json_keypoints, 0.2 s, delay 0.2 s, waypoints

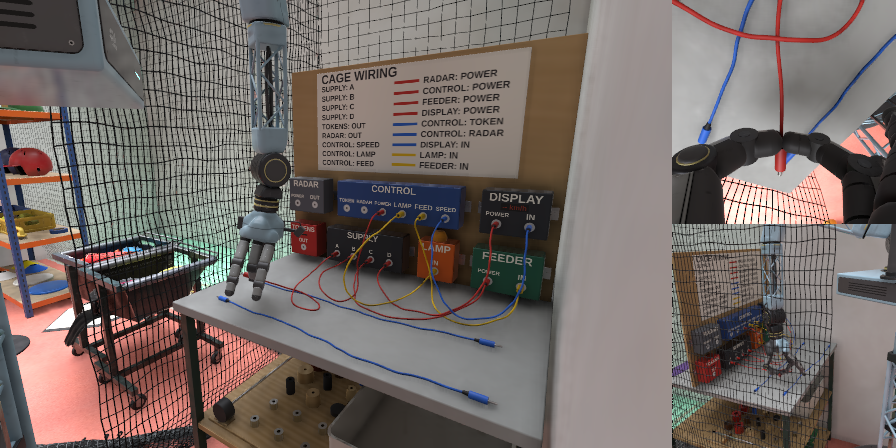R 374 383 58, -16 1 -99, -46 -89 6, 0, tips 0 -14 157, 30 110 168, 0 8 160, -30 111 167. Base. Camera 228 -478 390, 38 90 -22, 92 -39 0
{"arm": {"points": [392.7, 381.9, 176.1, 378.2, 392.0, 57.0, 369.1, 374.3, 58.3], "thumb": [0.0, -13.9, 157.3], "index": [30.3, 109.5, 167.9], "middle": [0.0, 7.6, 159.6], "ring": [-30.3, 111.2, 167.4]}, "base": [0.0, 0.0, 0.000]}

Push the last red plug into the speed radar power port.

{"arm": {"points": [404.2, 397.3, 200.1, 390.1, 410.8, 81.2, 376.4, 396.4, 82.9], "thumb": [0.0, -7.2, 154.4], "index": [30.3, 101.0, 173.3], "middle": [0.0, -2.9, 153.7], "ring": [-30.3, 101.5, 173.1]}, "base": [0.0, 0.1, 0.000]}
